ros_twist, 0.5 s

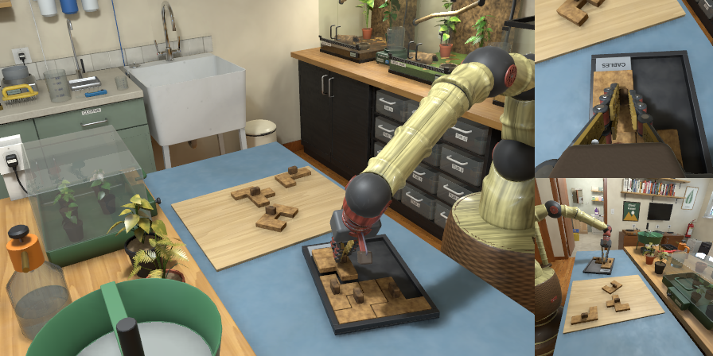R 513 304 857, 13 -55 -82, -97 -24 0, 15. Base. Camera 560 1257 1524, 11 -89 -44, -99 -9 -6

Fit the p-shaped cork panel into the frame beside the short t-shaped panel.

twist: {linear: {x: -0.001, y: 0.000, z: -0.013}, angular: {x: -0.01, y: 0.02, z: -0.02}}
gripper: {position: 0.007}
cmd_vel: {linear: {x: 0.000, y: 0.000}, angular: {z: 0.000}}
